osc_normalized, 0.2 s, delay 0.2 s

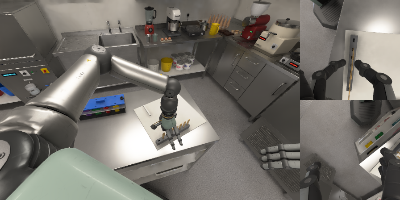R 377 -306 366, 0 0 -100, 0 100 0, 126, tips 0 -75 145, 23 74 147, 0 74 147, -23 74 147. L 460 93 131, -5 -5 -100, 58 81 -7, 17, tips 0 19 145, 23 -102 129, 0 -16 146, -23 -103 129. Base. Head 25 47. Camera 127 32 751, 61 29 -74, 43 -90 0

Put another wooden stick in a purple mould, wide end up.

[0.000, 0.003, 0.001, 0.000, 0.000, 0.000, -1.00, 0.000, 0.000, 0.000, 0.000, 0.000, 0.000, 0.000, 0.000, 0.000, 0.000, 0.000, 0.000, -0.003, 0.005, -0.078, 0.000, 0.000, 0.000, 0.81, 0.000, 0.000, 0.000, 0.000, 0.000, 0.000, 0.000, -0.008, 0.002, 0.000, -0.003, -0.006, 0.000, 0.000, 0.000, 0.000, 0.000]
